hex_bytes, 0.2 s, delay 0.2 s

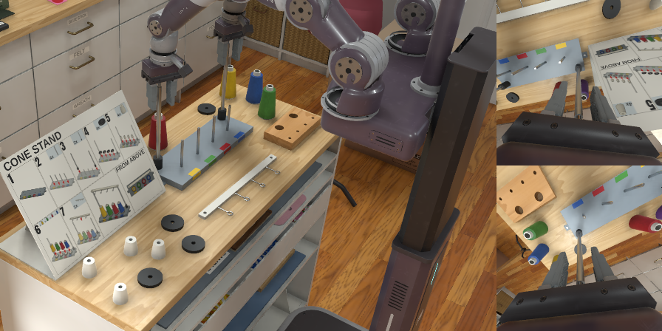R 32 970 1876, -1 100 1, -76 -1 -65, 44. L -140 968 1594, -1 100 0, -82 -1 -57, 44. Base. Camera 1188, 5 59 81, 100 -9 0

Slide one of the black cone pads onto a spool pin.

9347B27F58008008008759798D17EB800800800877800800800
